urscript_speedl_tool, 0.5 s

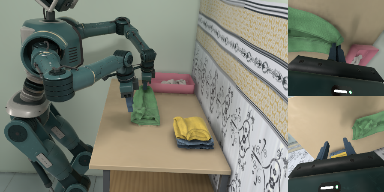R -25 492 1141, 17 97 18, -2 -18 98, 46. L 39 559 1553, -2 92 38, -5 -38 92, 4. Base. Camera 646, 2 37 93, 100 -6 0

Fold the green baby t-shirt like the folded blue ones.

speedl(in_tool([0.000, 0.000, 0.000, 0.00, 0.00, 0.00]), a=5) # right
rq_move(149) # right
speedl(in_tool([0.002, 0.007, 0.041, 0.13, 0.00, -0.02]), a=5) # left
rq_move(254) # left
set_base([0.000, 0.000, 0.000])
